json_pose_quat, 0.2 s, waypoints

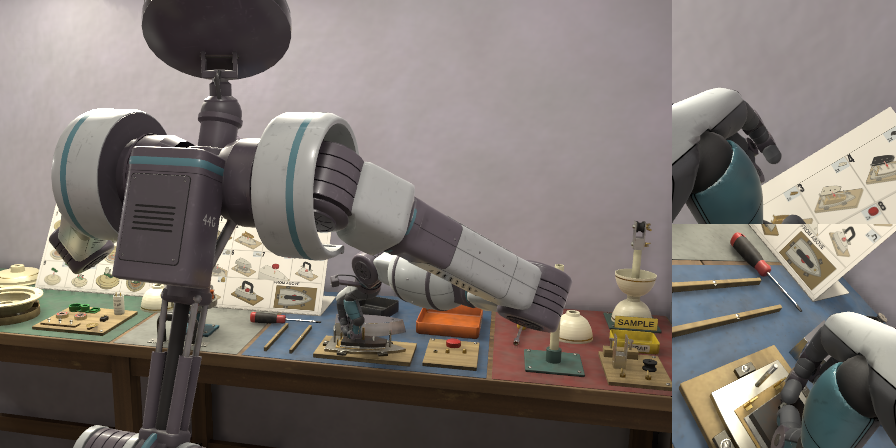R 629 -51 36, -1 -1 -100, 79 62 -2, 0, tips 23 46 133, 27 70 136, 9 54 87. L 845 301 343, 36 4 -93, -93 -10 -36, 39, tips 22 -17 145, 22 -99 147, 9 -54 92. Base. Camera -988 -625 677, 92 35 -20, 35 -93 0
{"right": {"position": [0.629, -0.051, 0.036], "rotation": [0.004, -0.438, -0.899, 0.007], "gripper": 0.000, "thumb": [0.023, 0.046, 0.133], "index": [0.027, 0.070, 0.136], "middle": [0.009, 0.054, 0.087]}, "left": {"position": [0.845, 0.301, 0.343], "rotation": [0.139, -0.732, 0.656, -0.121], "gripper": 0.039, "thumb": [0.022, -0.017, 0.145], "index": [0.022, -0.099, 0.147], "middle": [0.009, -0.054, 0.092]}, "base": [0.000, 0.000, 0.000]}

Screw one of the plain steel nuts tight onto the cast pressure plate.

{"right": {"position": [0.628, -0.052, 0.034], "rotation": [-0.001, -0.605, -0.796, 0.005], "thumb": [0.029, 0.076, 0.113], "index": [0.034, 0.042, 0.114], "middle": [0.009, 0.054, 0.083]}, "left": {"thumb": [0.022, -0.018, 0.146], "index": [0.022, -0.098, 0.147]}}
